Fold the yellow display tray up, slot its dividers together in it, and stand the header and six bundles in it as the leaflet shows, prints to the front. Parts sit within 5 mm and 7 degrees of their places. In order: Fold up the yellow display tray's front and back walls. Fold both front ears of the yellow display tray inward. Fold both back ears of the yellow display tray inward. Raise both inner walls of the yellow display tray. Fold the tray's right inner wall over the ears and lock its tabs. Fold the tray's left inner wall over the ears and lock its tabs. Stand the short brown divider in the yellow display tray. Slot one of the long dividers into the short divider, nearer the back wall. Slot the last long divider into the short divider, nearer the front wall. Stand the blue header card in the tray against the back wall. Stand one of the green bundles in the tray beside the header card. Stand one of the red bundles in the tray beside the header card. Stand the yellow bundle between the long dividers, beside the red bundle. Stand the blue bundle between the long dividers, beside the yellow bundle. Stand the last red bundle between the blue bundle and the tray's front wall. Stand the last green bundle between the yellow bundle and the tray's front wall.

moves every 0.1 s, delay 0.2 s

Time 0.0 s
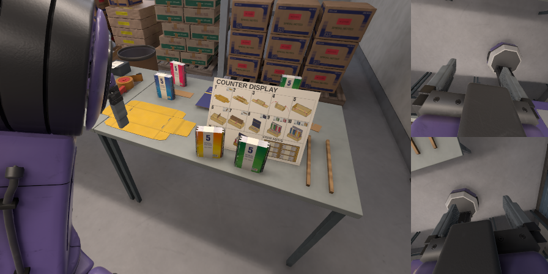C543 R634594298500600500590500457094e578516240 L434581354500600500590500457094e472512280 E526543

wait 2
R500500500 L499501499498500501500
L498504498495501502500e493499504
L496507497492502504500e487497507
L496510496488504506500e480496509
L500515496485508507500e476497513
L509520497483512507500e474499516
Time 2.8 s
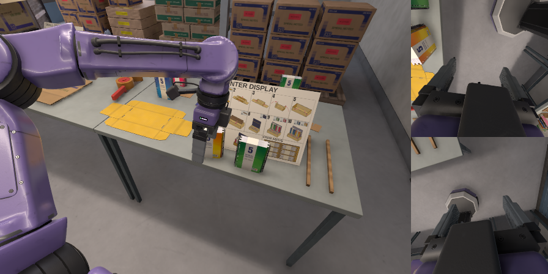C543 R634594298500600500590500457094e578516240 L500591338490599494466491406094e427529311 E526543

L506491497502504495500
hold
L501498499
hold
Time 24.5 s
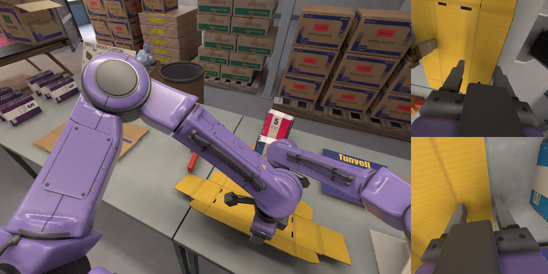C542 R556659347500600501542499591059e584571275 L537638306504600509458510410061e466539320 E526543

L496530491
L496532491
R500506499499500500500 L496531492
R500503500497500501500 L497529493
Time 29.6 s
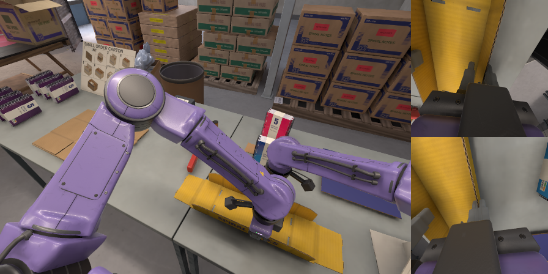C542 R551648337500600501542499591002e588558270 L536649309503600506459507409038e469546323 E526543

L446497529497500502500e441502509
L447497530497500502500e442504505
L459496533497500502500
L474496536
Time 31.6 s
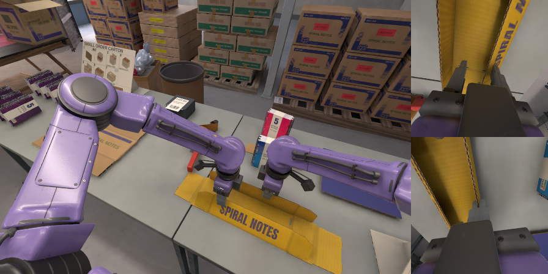C543 R551648337500600500544500590002e588558270 L515649336501600500459500409052e444552328 E526543

L485503468
L486506470e493496498
L491505479
L495503489
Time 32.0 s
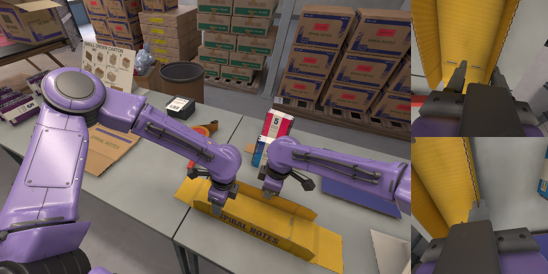C542 R551648337500600500542500591002e589558270 L511648327501600500459501409052e440548327 E526543

hold
hold
hold
L500500500499500500460
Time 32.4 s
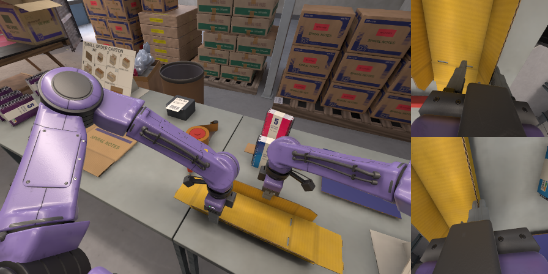C542 R551648337500600500542500591002e589559270 L509649323501600500459501409052e439548326 E526543

L500500500499500500460
L500500500500500500460
L501500501500500500478
hold
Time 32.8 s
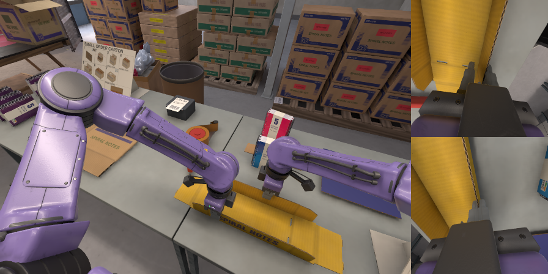C542 R551649337500600500542500591002e589559270 L509649323501600500459500409012e439548327 E526543

hold
hold
hold
R496497492500499500540
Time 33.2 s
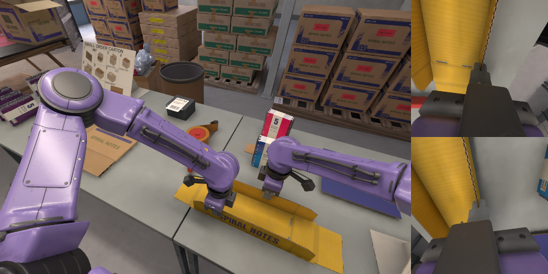C542 R551648337500600500542500591002e589559270 L509649323500600499458499409002e439548327 E526543

R492493482500500500540
R487494472500500500540
R485498467500500500517 L500501500
R485507467e506491493
R486512472
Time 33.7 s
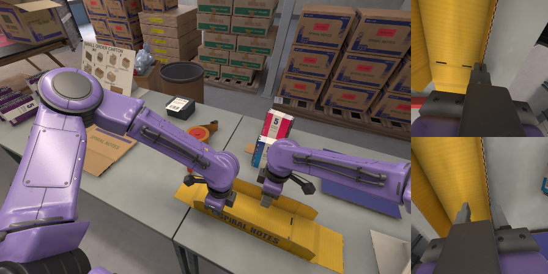C543 R549647332500600501542499591044e590555268 L509649323500600499458499409002e439548326 E526543

R490512481
hold
R497503495 L501501501501498500500
hold
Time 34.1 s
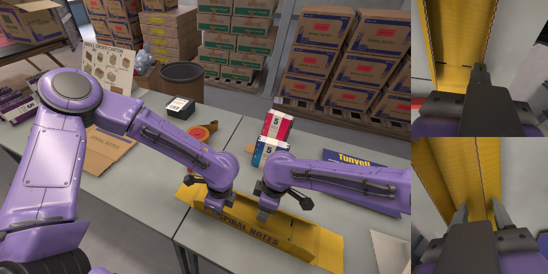C542 R545649324501600501542499591053e591552267 L509649322500600499457499410002e439548327 E526543

hold
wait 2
R500499501
R505493511
R511485520
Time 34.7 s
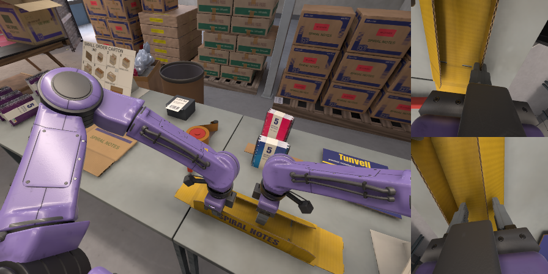C543 R545650322500600501542499591053e591552267 L509649322500600499457499410002e439548326 E526543

R523474520
R533467510
R537470487e528484474
R535480465e534482465
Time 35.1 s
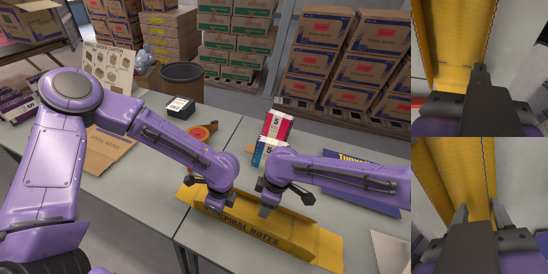C543 R548646327500600501542499591052e592552266 L509649322500600499458500409002e439548326 E526543

R530491449e536484460
R528497443
R526500441
R525503442
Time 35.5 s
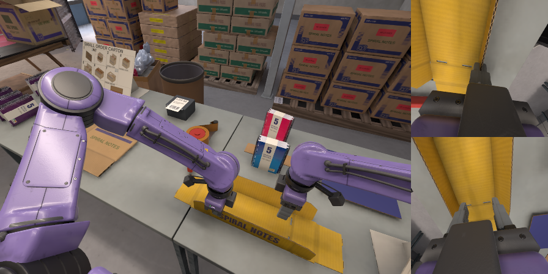C542 R559638319500600501542499591052e602546256 L509649323500600500458500409002e439548326 E526543

R522512450
R517522461e519506476
R512532475e512513492
R507536487e507516504
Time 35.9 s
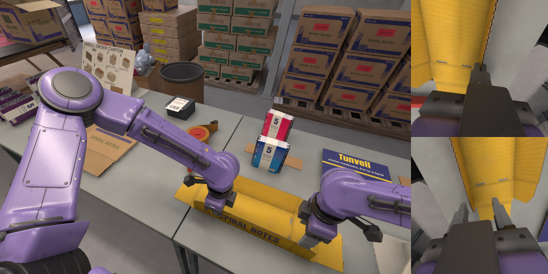C542 R568639301500600501542499591052e612543242 L509649323501600500459500409002e439548327 E526543

R503527495e502512508
R501515499e500507506
Re500503503
hold
